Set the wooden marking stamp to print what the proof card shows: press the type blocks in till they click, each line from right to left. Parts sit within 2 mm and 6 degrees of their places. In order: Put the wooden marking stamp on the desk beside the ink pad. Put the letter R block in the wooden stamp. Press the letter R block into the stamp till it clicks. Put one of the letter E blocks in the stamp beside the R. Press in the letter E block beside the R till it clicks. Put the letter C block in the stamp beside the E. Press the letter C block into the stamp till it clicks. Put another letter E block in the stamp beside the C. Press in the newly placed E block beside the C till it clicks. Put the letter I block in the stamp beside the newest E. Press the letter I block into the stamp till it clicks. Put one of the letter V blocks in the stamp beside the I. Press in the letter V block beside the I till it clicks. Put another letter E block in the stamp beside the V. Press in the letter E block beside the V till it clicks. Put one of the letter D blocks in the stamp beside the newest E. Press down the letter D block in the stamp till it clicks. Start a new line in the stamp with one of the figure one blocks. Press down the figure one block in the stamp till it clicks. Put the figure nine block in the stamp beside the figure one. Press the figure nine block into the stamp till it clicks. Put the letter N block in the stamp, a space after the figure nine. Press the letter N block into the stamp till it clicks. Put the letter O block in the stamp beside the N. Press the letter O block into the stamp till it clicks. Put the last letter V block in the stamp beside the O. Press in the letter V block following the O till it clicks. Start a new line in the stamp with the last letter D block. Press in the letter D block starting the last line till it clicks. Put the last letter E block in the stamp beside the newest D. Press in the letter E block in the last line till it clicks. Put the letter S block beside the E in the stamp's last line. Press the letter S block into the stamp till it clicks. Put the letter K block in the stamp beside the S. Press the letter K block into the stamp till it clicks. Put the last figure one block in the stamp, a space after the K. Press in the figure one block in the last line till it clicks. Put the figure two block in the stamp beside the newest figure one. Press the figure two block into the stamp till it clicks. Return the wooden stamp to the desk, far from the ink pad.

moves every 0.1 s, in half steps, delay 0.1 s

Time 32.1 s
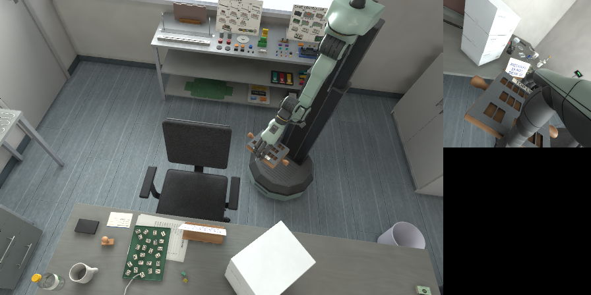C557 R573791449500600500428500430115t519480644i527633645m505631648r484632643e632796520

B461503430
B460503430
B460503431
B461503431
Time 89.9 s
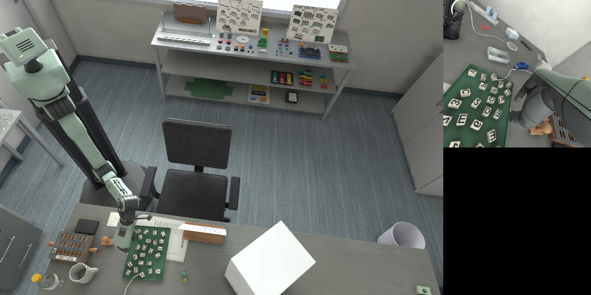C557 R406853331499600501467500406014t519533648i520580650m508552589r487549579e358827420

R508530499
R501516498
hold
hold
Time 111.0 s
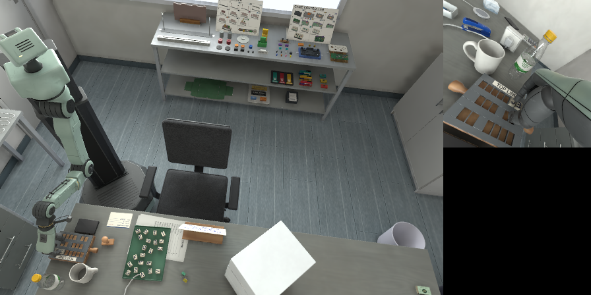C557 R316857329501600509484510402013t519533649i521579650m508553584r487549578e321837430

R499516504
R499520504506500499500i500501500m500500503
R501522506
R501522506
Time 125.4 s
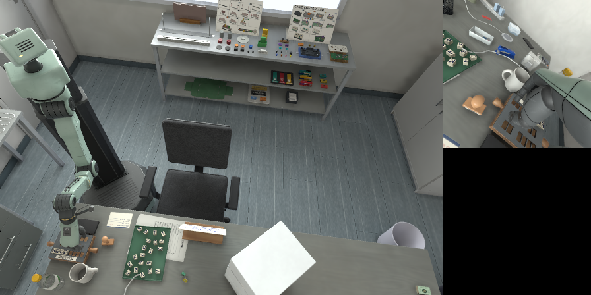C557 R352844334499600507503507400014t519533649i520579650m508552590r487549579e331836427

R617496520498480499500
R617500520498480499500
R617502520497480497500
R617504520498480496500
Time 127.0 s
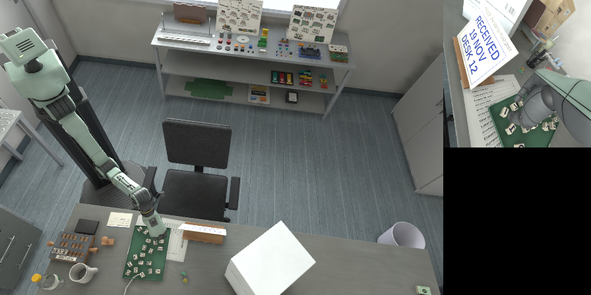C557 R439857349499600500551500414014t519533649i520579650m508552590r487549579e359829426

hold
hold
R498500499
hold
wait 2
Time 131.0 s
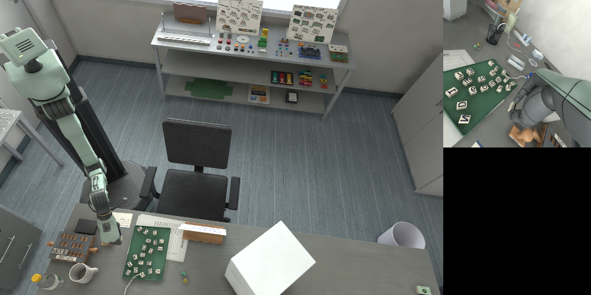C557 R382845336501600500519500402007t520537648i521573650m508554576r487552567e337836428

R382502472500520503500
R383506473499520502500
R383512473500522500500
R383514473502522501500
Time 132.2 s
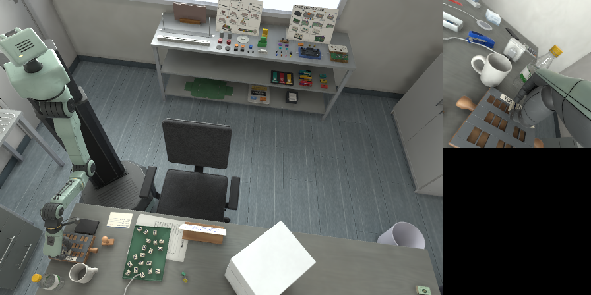C557 R325856322501600500485501401007t520537648i521573650m508554576r487552567e323837429

hold
hold
Rt502513497i501489497
hold
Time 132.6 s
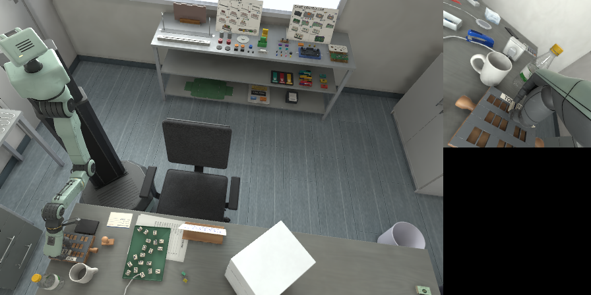C557 R325856322500600500484500401007t520537648i521573650m508554576r487552567e323837430

hold
hold
R500504500
R500510500500498500500
R500514500
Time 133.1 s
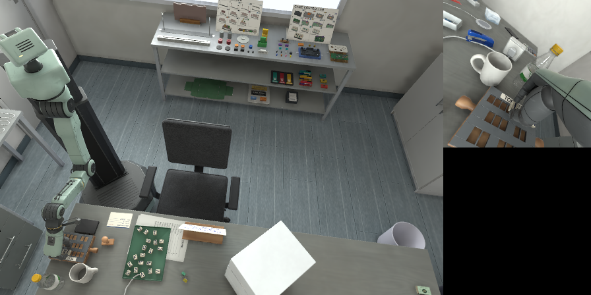C557 R325857322500600500484500401007t520538649i521574650m508554576r487552567e323837430

R500516500
R500512500
R500508500
hold
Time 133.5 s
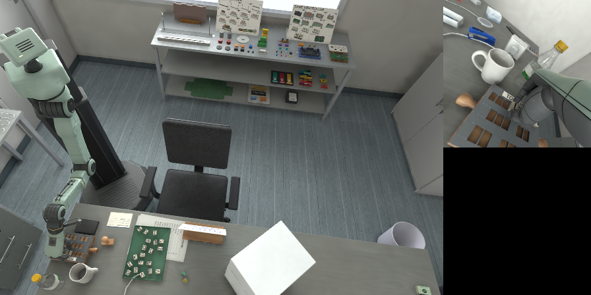C557 R325860322500600500485500401007t520538649i521574650m508554576r487552567e323838431

hold
hold
Rt501506498i501494498
R500502500t501500500i500499500
Rt500499500i500501500
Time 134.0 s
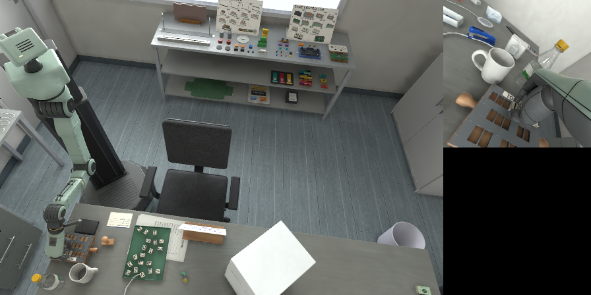C557 R325860322500600500485500401007t520537649i521574650m508554576r487552567e323838432

R500498500
Rt500499500i500501500
R500494500i500501500
R500488500t500496500i499504500
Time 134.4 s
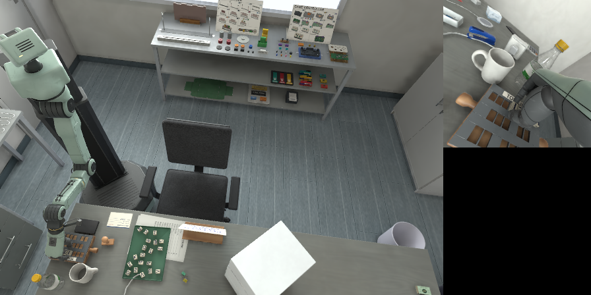C557 R325860322500600500485500401010t520535649i521576650m508554576r487552567e323838431

R500482500502500501500t500497500
R500480503504500501500t500498500m500499503r500499503
R501482506508500499500m500500505r500499506
R502490514511500499500m500497507r500499506
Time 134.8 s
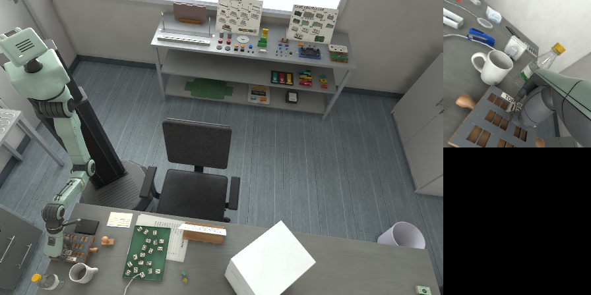C557 R325857323500600502485502401015t520533649i520579650m508553576r487551568e324837430

R502498522514500498500m500499508r500499507
R502504522m500501505r500499506
R502508517m499502504r500498505
R501512508503500500500m499500503
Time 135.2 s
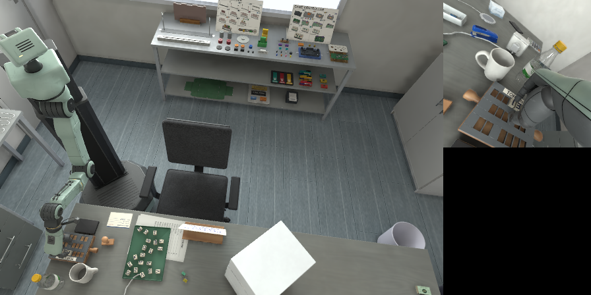C557 R326856328501600509485510402014t520532649i520580651m508552586r487550578e323837429

R500514503504500501500m500500503
R500518503504500501500
R499520504506500499500m500500502
R501520506
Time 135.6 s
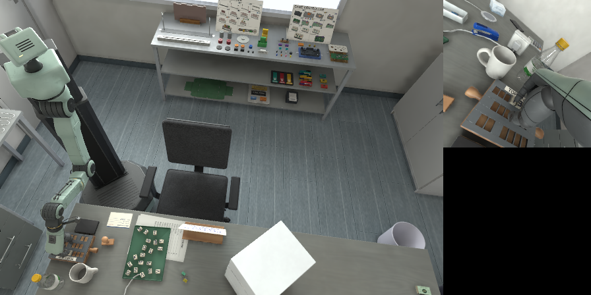C557 R326857328501599510485510402014t520532649i520579650m508552588r487548579e324837429

hold
hold
R502508504503500500500
R500500503500500500500
R502498501
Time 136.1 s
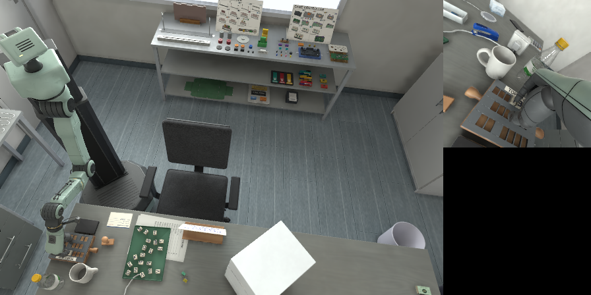C557 R326857328501599510485510402014t520532649i520580650m508552590r487548579e324837429

hold
R500498500
hold
R500498500
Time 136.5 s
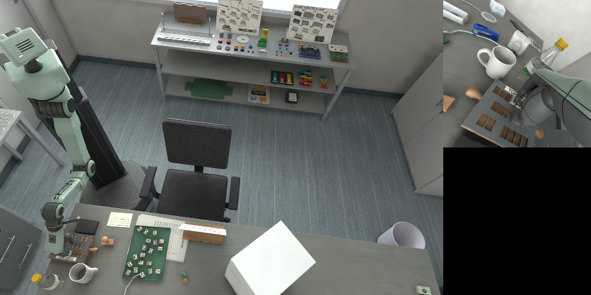C557 R326857328501599510485510402014t520532649i520580650m508552590r487548579e324837429

R503486500
R510472500500498500500
R537464502500492500500
R568464501497486500500
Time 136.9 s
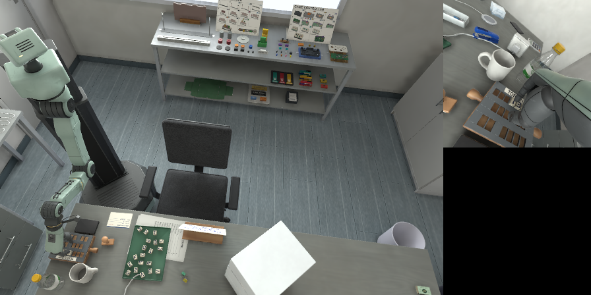C557 R329852328501600510487510401014t520532649i520580650m508552590r487548579e324836427

R598472499497482500500
R618484497497478500500
R623492491497476500500
R622496485498476499500
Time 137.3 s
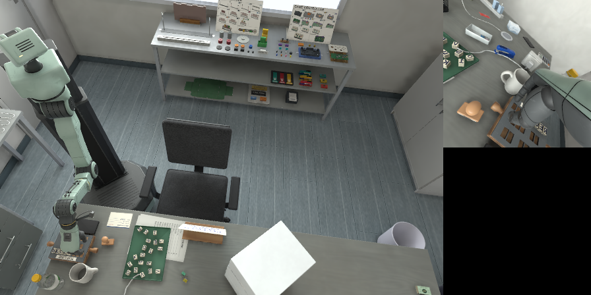C557 R353847327498600507503507400014t520532649i520580650m508552590r487548579e331835423

R623500478497476497500
R621504471495474496500
R620506463495474496500
R616508457497476497500
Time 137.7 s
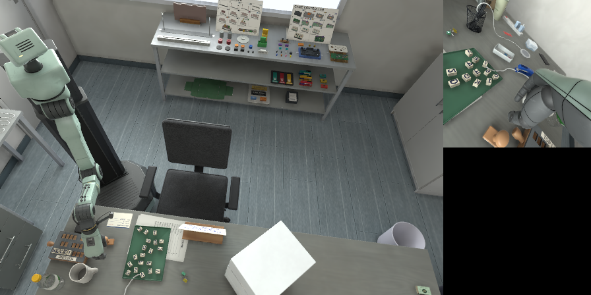C557 R377848323498600505520506402014t520532649i520580650m508552590r487548579e338832418

R613512449497476497500
R609514444495474496500
R603516439495476496500
R593518439495478496500
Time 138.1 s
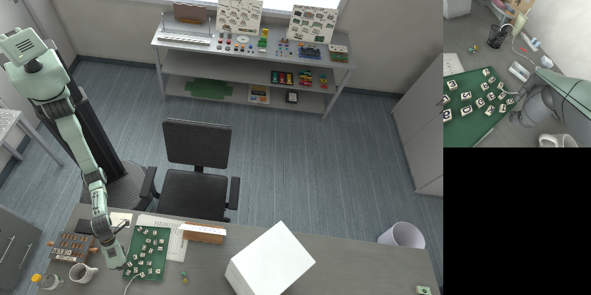C557 R401850311498600503538504407014t520533649i520580650m508552590r487548579e348824408

R578520445495482496500
R562522452495486496500
R539522467495490496500
R518520481
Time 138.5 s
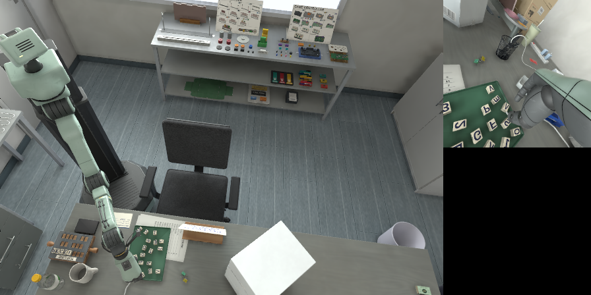C557 R418855300499600501550502413014t520533649i520580650m508552590r487548579e358813396

R506512492497498497500
hold
R498500499
hold
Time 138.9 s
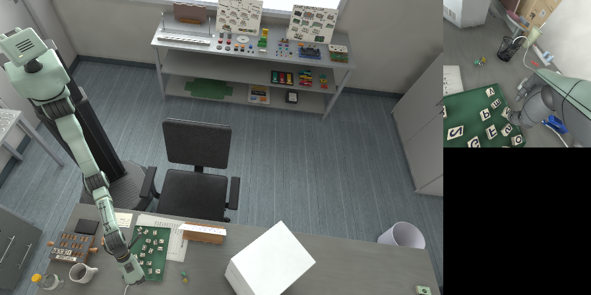C557 R419857299499600500551500414014t520533649i520580650m508552590r487548579e358813396

hold
R498510499
R497522500
R499538502
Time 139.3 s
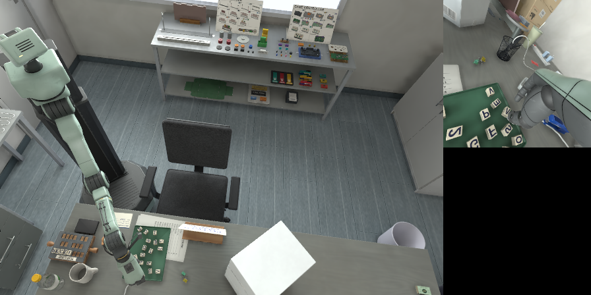C557 R419859299500600500551500414014t520533649i520580650m508552590r487548579e357813396

R499546502
R499538502
R500524500
R500510500
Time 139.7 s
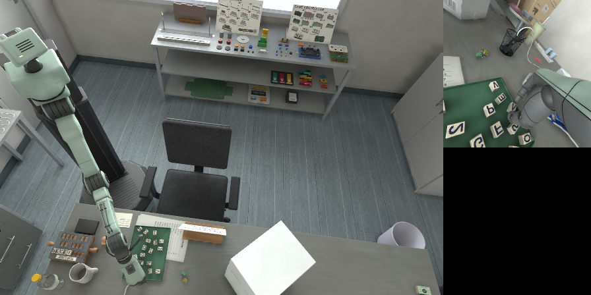C557 R419867299500600500551500414014t520533649i520580650m508552590r487548579e357814397

hold
hold
Rt500504500i501495500
Rt500505500i501493500
Rt500505500i501493500
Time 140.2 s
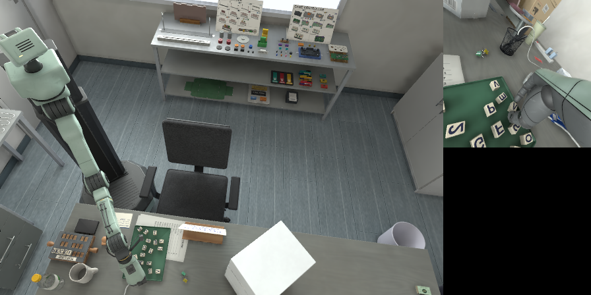C557 R419867299500600500551500414011t520534649i521578651m508552590r487548579e357814397

Rt500505500i501493500
Rt500503499i500495499m500500499
Rt500508498i501491497m500500497r500500498
Rt501513496i502487495m500499496r500500496
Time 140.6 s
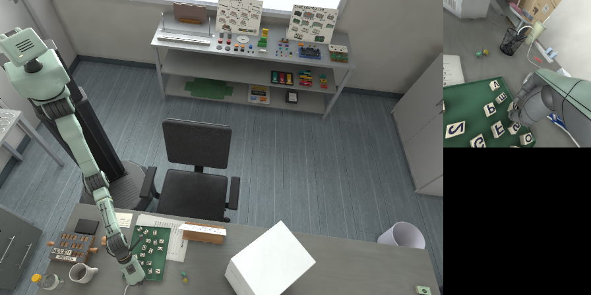C557 R419867299500600500551500414008t520536649i521574651m508552590r487548579e357814397

Rt501514496m500500496
Rt502515496i502487496m500500496r500500496
Rm500500496r500500497
Rm500500496r500500497
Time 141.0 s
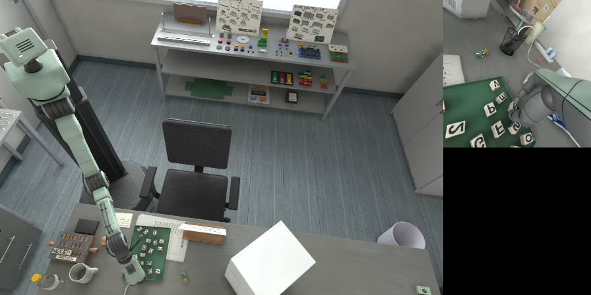C557 R419868299500600500551500414006t519537649i521573650m508552584r487548574e357814397

Rm500500496r500501497
R500492500
R500480500m500500496r500501497
R493458505500502500500
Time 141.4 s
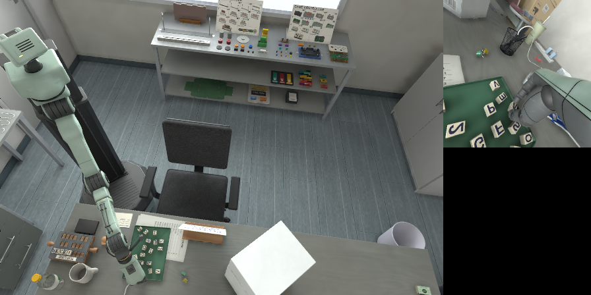C557 R419866299500600500551500414006t519537649i521573650m508552580r487549571e357814397

R484432513500506500500m500501497r500501498
R468420523500508500500
R452424534500512500500m500502499r500502499
R438432542503516500500
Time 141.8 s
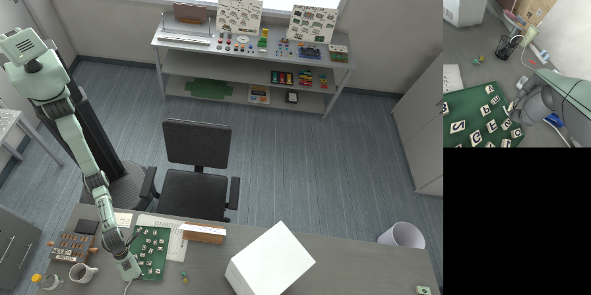C557 R414852302500600499546499411007t519537649i521573650m508553576r487550569e354818401

R421440547503518500500
R407450551502522501500
R397462551503524503500
R391472546503526503500
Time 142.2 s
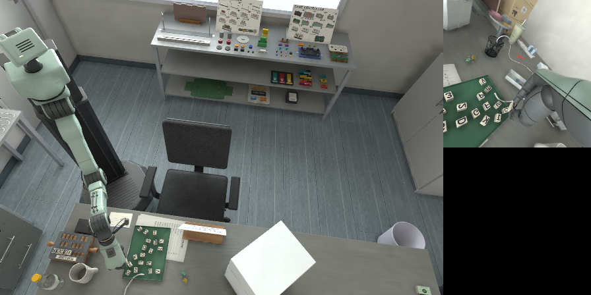C557 R399841311501600499535499406007t519537649i521573650m508554576r487552568e349824407

R386482540503526503500
R383492534502526501500
R379502526502526501500
R378512520503526503500
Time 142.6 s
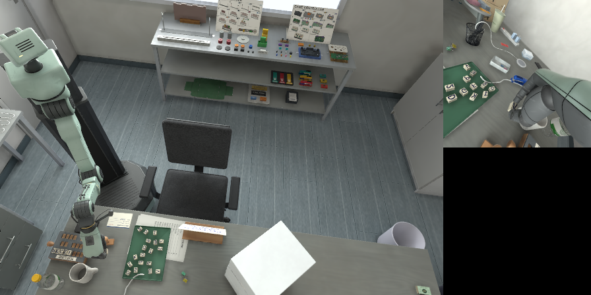C557 R371836321501600499514499401007t519537649i521573650m508554576r487552568e337831416

R380522512503526503500
R382534503502526501500
R389546498502524501500
R400554497500520503500
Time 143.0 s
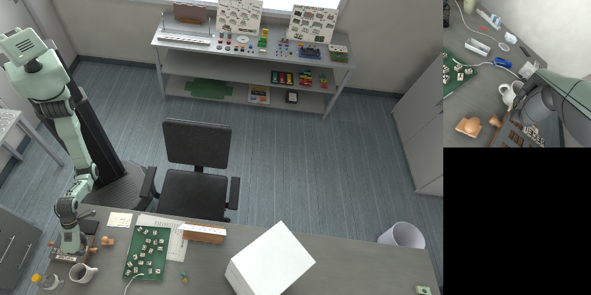C557 R346842323501600500495500400007t519537649i521573650m508554576r487552568e328835423

R425556494500516503500
R450556496499510502500
R474542497499506502500
R490528500
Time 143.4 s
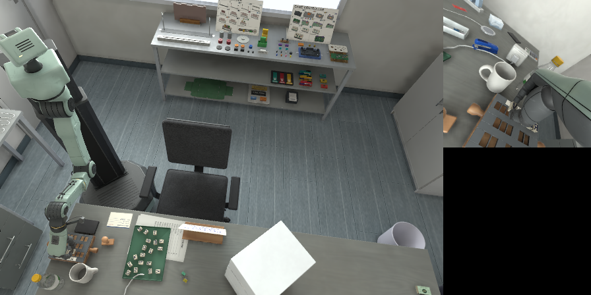C557 R331854322500600500485501401007t519537649i521573650m508554576r487552568e325837429

R498512499
R500506500
hold
hold
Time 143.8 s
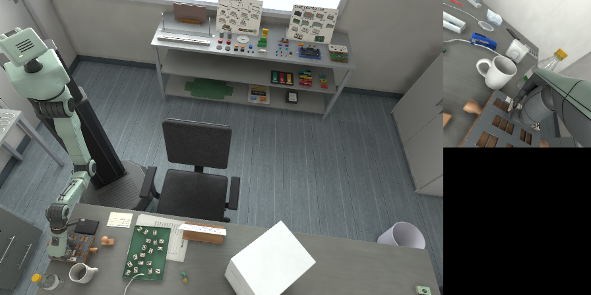C557 R330856322500600500484500401007t519537649i521573650m508554576r487552568e325837429

hold
R498504499
R498510499
R498516499500498500500
R500516500
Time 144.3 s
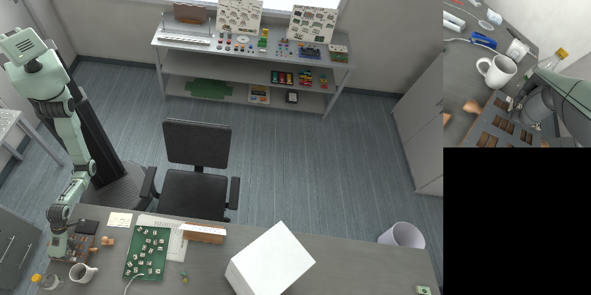C557 R330858322500600500484500401007t519537649i521573650m508554576r487552568e325837430

R500512500
R500508500
R500504500
hold
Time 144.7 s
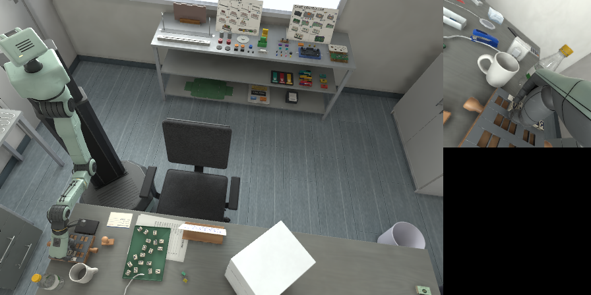C557 R330860322500600500485500401007t519537649i521573650m508554576r487552568e325837431

hold
R500500500t501507498i501493498
R500502500t501500500i500499500
R500500500t500499500i500501500
hold
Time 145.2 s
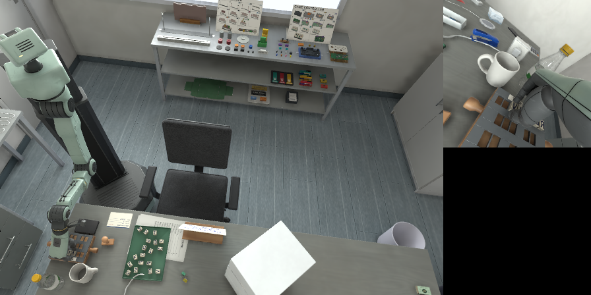C557 R330860322500600500485500401009t520536649i521574651m508554576r487552568e325837431

R500498500t500499500i500501500
R500496500i500501500
R500488500t500496500i499504500
R500482500
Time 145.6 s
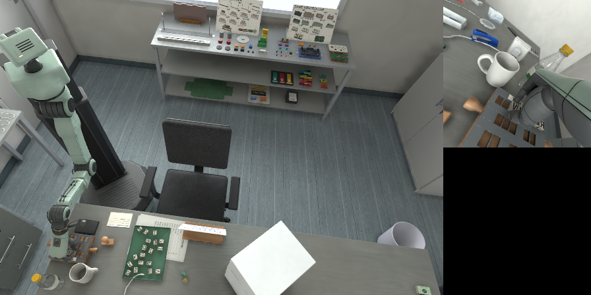C557 R330860322500600500485500401011t520534649i521575651m508554576r487552568e325837430

R502480501503500500500t500498500i499504500m500499503r500499503
R502482507508500499500t500501500m500499504r500497507
R502490517512500497500m500498509r500497508
R503498525514500498500m500499505r500499506
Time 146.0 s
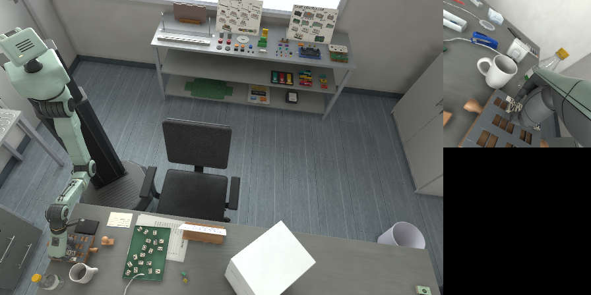C557 R330856323500600504485504401015t519532649i520580651m508553579r487549573e325836428

R502504522508500499500r500500505
R503508515504500498500m500500503r500500503
R501512508504500498500
R500514503504500501500r500500501
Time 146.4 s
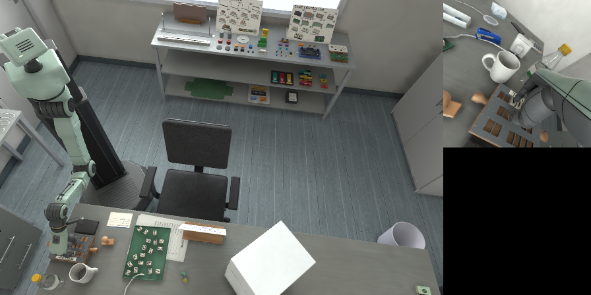C557 R331857328502600510485510402014t520533649i520580651m508552585r487549579e325837428

R500520503i500499500m500500503
R499522504504500501500i500499500
Rm499501503
hold
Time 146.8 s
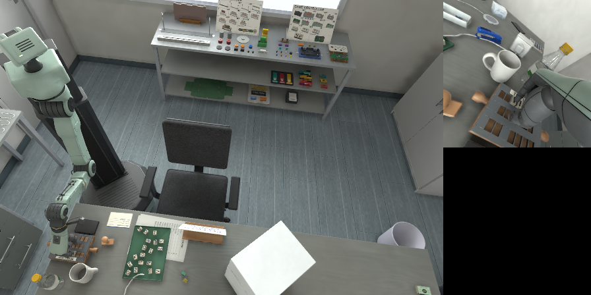C557 R331857327501600509485510402014t520533649i520580650m508552588r487549580e325837428

hold
R499510504504500501500
R500500503503500500500i500500499
R500498503i500499499
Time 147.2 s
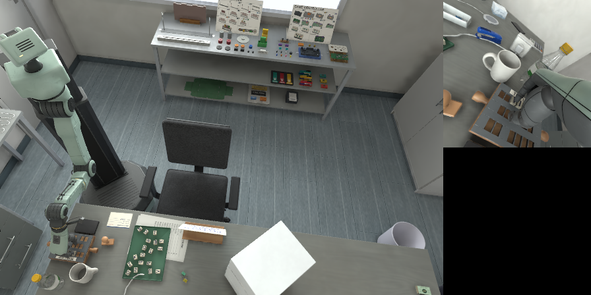C557 R331857328501600510485510402014t520533649i520580650m508553590r487549580e325837428

hold
R500498500500500500500
Ri500501501
R500498500
R501486498
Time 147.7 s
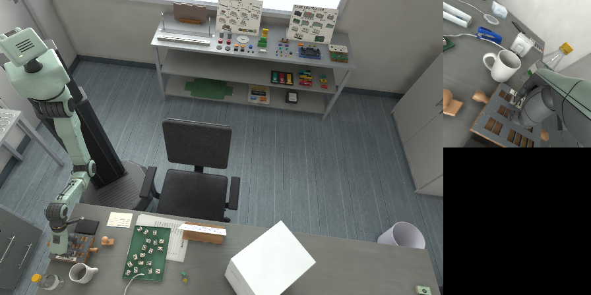C557 R331857328502599510485510402014t520533649i521579650m508553590r487549580e325837428

R508472499
R536464503499498502500
R568462508497494500500
R595470512497492500500
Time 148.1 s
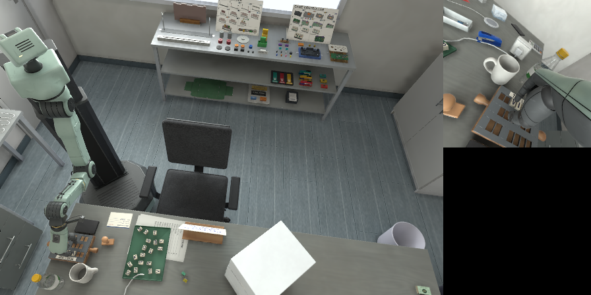C557 R334852328501600509485509402014t520533649i521580650m507553590r487549580e326836426

R612482513497490500500
R622492514497488500500
R624496512497488500500
R622500514498490499500
